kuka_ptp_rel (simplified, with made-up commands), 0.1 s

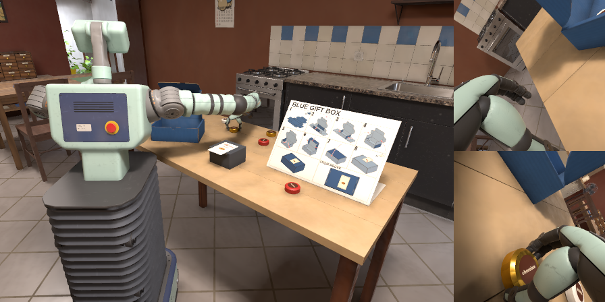R joints 51 77 -42 53 156 -92 -77, 538 -507 16, 18 0 -98, 20 98 4, 50, tips 13 7 105, 18 69 105, 4 69 105. L joints 65 50 -37 118 84 -99 59, 528 103 123, 10 6 -99, -79 61 -4, 75, tips 13 4 104, 18 -83 105, 3 -83 105. Torso joints 170. Base. Camera -957 -437 545, 91 -2 -41, -2 -100 1

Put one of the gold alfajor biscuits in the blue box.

R: PTP_REL {A1 -0.46, A2 0.49, A3 2.12, A4 1.06, A5 -0.69, A6 -1.16, A7 1.93}
R: GRIP(35.0)
L: PTP_REL {A1 -0.17, A2 -0.04, A3 -0.02, A4 -0.02, A5 -0.15, A6 0.11, A7 -0.10}
L: GRIP(75.3)
